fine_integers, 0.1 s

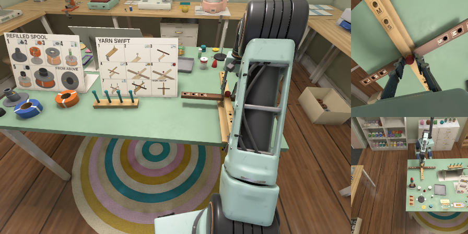R 574 -232 101, 0 0 -100, 50 86 0, 37. Base. Camera -2 123 597, 67 -11 -74, -16 -99 0
57419,-23206,10087,-8184,-30309,-22,3685,0,0,0

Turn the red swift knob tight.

57408,-23204,10005,-197,-31382,-147,3685,-6,7,3
